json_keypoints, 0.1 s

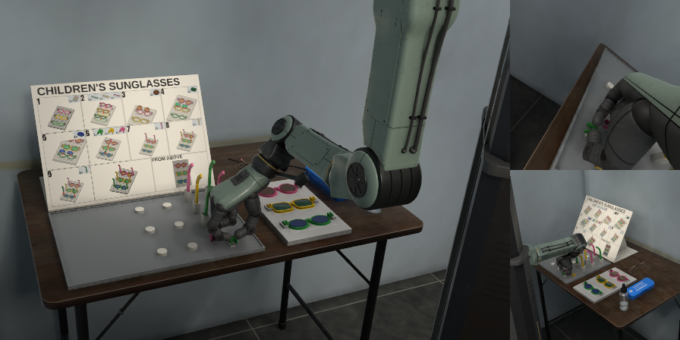R 385 -145 23, 3 2 -100, 76 65 4, 0, tips 22 42 129, 25 68 131, 8 53 80, -13 49 72. Base. Camera 8 897 722, 27 -86 -43, -94 -33 6
{"arm": {"points": [381.6, -148.1, 143.3, 377.5, -151.6, 23.0, 392.6, -138.6, 23.7], "thumb": [22.3, 41.5, 128.9], "index": [24.6, 68.1, 131.1], "middle": [8.2, 53.0, 79.9], "ring": [-13.2, 49.4, 71.6]}, "base": [0.0, 0.0, 0.000]}

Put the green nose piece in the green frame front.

{"arm": {"points": [373.1, -153.5, 159.2, 368.5, -156.1, 38.9, 383.7, -143.1, 39.7], "thumb": [23.3, 50.5, 124.9], "index": [26.6, 59.1, 126.1], "middle": [8.2, 53.7, 78.8], "ring": [-13.2, 49.6, 70.5]}, "base": [0.2, 0.1, 0.000]}
